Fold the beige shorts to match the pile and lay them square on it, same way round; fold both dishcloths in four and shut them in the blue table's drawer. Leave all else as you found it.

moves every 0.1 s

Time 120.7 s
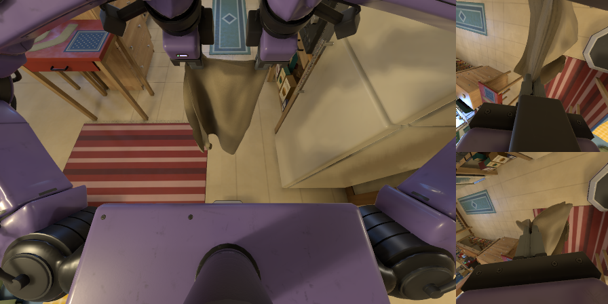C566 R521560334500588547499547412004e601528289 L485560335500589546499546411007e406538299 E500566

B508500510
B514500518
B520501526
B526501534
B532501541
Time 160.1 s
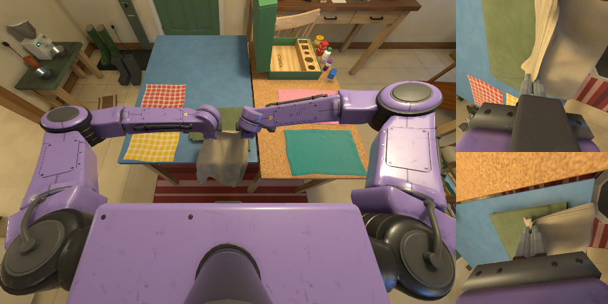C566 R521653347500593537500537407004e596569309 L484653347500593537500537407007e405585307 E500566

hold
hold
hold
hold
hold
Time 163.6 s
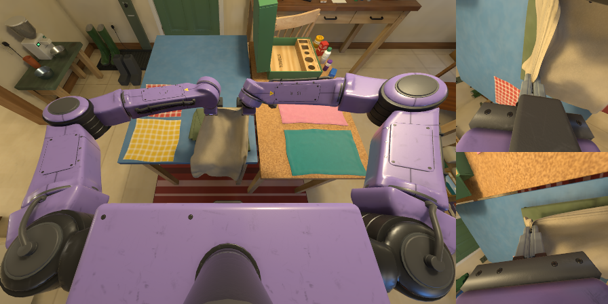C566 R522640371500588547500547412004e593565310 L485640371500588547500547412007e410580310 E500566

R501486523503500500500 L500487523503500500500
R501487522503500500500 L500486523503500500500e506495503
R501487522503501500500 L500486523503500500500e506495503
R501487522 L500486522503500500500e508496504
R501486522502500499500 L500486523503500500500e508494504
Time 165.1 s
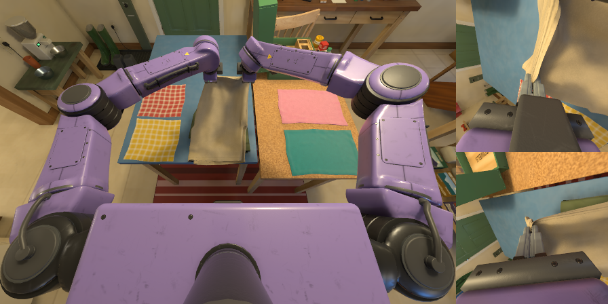C566 R522623400500583556500556417004e583563313 L486622400500583556500556417007e421575315 E500566

R500492515502500500500 L499492515
R500494512502500500500 L499494512502500500500
R500496509 L499495509
hold
hold
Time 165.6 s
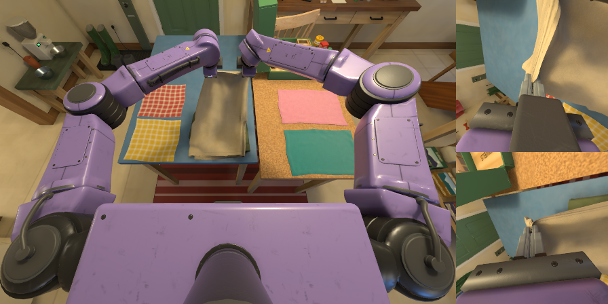C566 R522620404500582557500557418004e580563314 L485620404500582557500557418007e424575315 E500566

hold
hold
hold
hold
hold
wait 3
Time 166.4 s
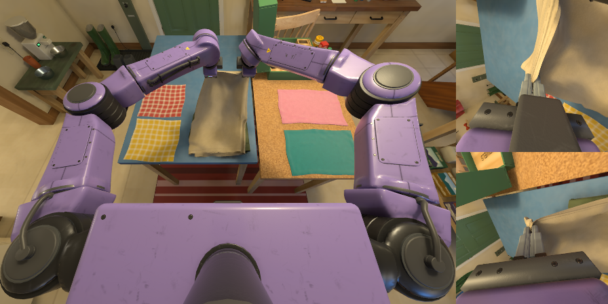C566 R522620404500582557500557418004e580563314 L485620404500582557500557418007e424575315 E500566

hold
hold
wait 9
R500500501501501500500 L500500501501500500500
R500500503 L500499503
R500499505502501500500 L500498505502501500500
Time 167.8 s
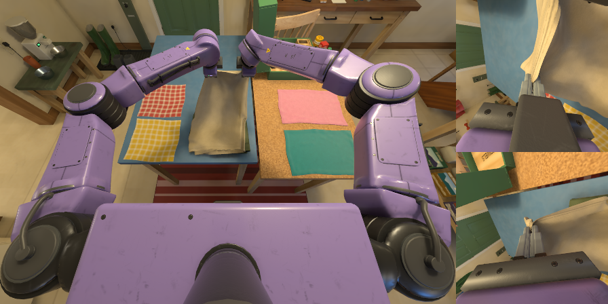C566 R522620405500582558499558418004e580563314 L485620405500582558500558418007e424575315 E500566

R500499507502500500500 L500498507502500500500
R500497509503500500500 L500497509503500500500
R500497511503500499500 L500497511503500500500
R500496513504500499500 L500496513504500500500
R500496514504500500500 L499495514504500500500
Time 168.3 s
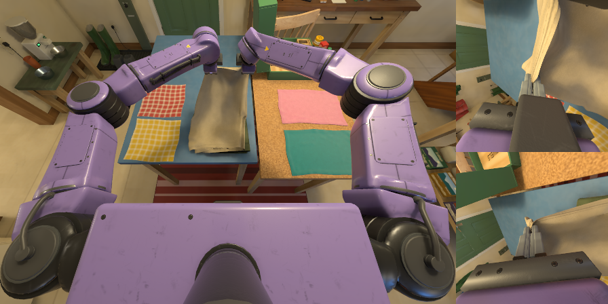C566 R522619409501579561500561421004e578564314 L486619409500579561500561421007e426575316 E500566

R500495514504500500500 L499495514504500500500
R500495514504500500500 L500495514504500500500e507499501
R500495513504500500500 L500496513504500500500e508501502
R500496512504500500500 L500496512504500500500
R500496511504500500500 L499496511504500500500
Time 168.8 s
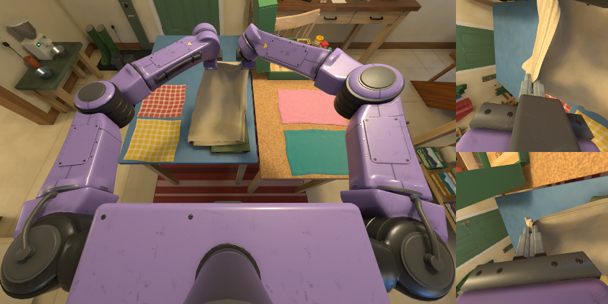C566 R522617414500576565500565424004e575565315 L486617415500576565500565424007e429575316 E500566

R500498509 L499497509
R500498507502500500500 L500498507503499500500
R500499505502500500500 L500498505
R500499503 L500499503
hold
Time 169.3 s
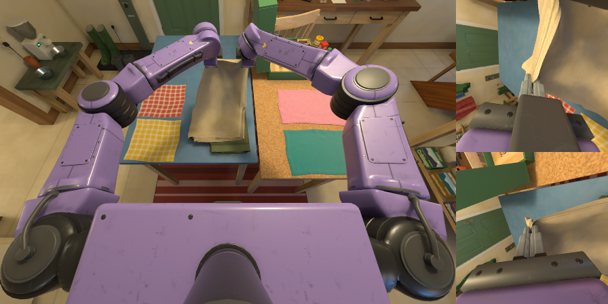C566 R522616418500574567500567426004e573566315 L485616418500574567500567426007e431575317 E500566

hold
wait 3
R501500497 L500501497
R501500494 L500501494
R501501490500499500500 L500501490
R501501486 L500501486
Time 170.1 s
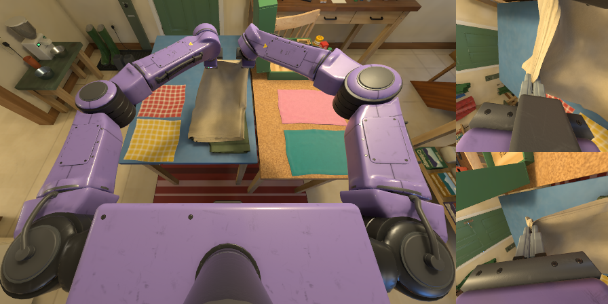C566 R522616416500574567500567426004e575565315 L486616416500574567500567426007e430575316 E500566

R501502482 L500501482
R501502479 L501502479e485500498
R501503477 L501503477
R501503476499500500500 L501504476
R502504476 L501504475
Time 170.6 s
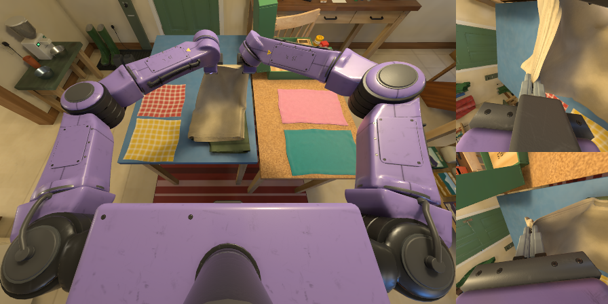C566 R522616408500574567500567426004e582562313 L486616408500574568500568426007e423574315 E500566

R502504476 L501504475
R502505476 L501505476
R501505477e509495497 L501506477e487501496
R501507477e511493495 L500507478
R501507478 L500508479
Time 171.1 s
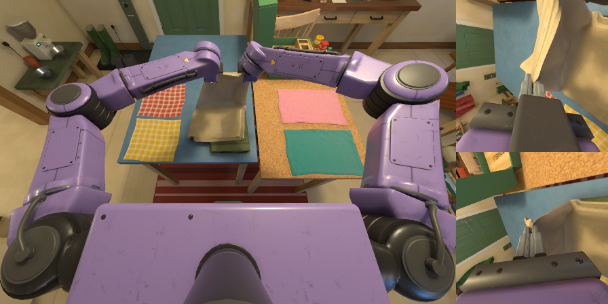C566 R523617399500574567500567426004e588560311 L486617398500574568500568426007e417574314 E500566

R501509479501500500500 L500509480500500500500
R501512480 L500512480501501500500
R501515481502500500500 L501514480
R501517481502500500500 L500517481502500500500e491507496
R500519482503501500500 L500519481503500500500
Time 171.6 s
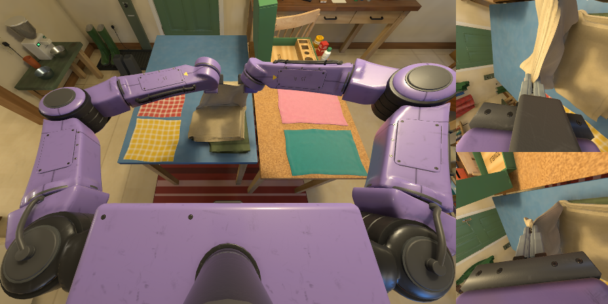C566 R523622389499573569500569427004e592561309 L487622389501573568500568427007e413576312 E500566

R500521482503501500500 L500520482
R500521482503500500500 L500521482503500501500
R501522482503500500500e507510498 L500521483504500501500
R501522482504500500500e508516498 L500523483504500500500
R501522483504500500500e508521498 L500522483504500500500
